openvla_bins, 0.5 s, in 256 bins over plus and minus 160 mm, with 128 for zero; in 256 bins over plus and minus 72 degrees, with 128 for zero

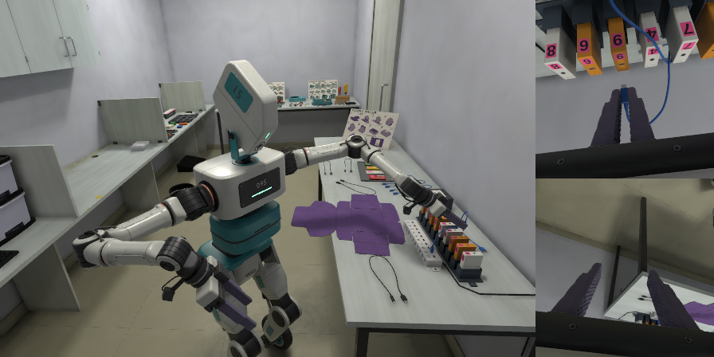R -51 343 810, 61 68 41, -17 -39 91, 70. L 743 175 1206, 82 54 16, 9 -41 91, 11. Base. Camera 860, -6 -91 -40

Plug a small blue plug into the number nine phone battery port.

128 128 128 128 128 128 140 128 149 138 128 129 127 0 128 128 128
